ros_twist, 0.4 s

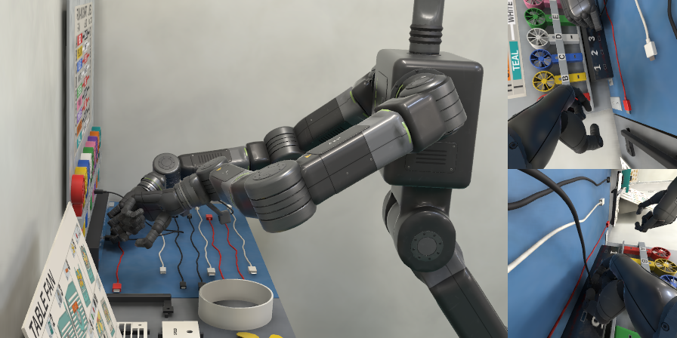R 657 -108 22, 75 16 -65, -22 97 -2, 5, tips 19 33 106, 18 61 108, 6 45 62, -11 43 55, -22 42 50. L 562 139 100, 49 59 -64, -77 64 0, 14, tips 17 -26 107, 17 -68 108, 6 -43 74, -10 -40 66, -22 -39 59. Base. Camera 291 1531 601, 2 -97 -23, -100 -4 6

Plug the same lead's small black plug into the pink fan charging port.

right_twist: {linear: {x: -0.013, y: -0.002, z: -0.006}, angular: {x: 0.01, y: 0.00, z: 0.00}}
right_gripper: {position: 0.008}
right_thumb: {thumb_x: -0.001, thumb_y: -0.055, thumb_z: 0.029}
right_index: {index_x: -0.009, index_y: 0.051, index_z: 0.031}
right_middle: {middle_x: 0.000, middle_y: 0.000, middle_z: 0.000}
right_ring: {ring_x: 0.000, ring_y: 0.000, ring_z: 0.000}
right_little: {little_x: 0.000, little_y: 0.000, little_z: 0.000}
left_twist: {linear: {x: 0.003, y: 0.001, z: -0.002}, angular: {x: 0.00, y: 0.00, z: 0.00}}
left_gripper: {position: 0.015}
left_thumb: {thumb_x: 0.000, thumb_y: 0.000, thumb_z: 0.000}
left_index: {index_x: 0.000, index_y: 0.000, index_z: 0.000}
left_middle: {middle_x: 0.000, middle_y: 0.000, middle_z: 0.000}
left_ring: {ring_x: 0.000, ring_y: 0.000, ring_z: 0.000}
left_little: {little_x: 0.000, little_y: 0.000, little_z: 0.000}
cmd_vel: {linear: {x: 0.001, y: 0.000}, angular: {z: 0.000}}
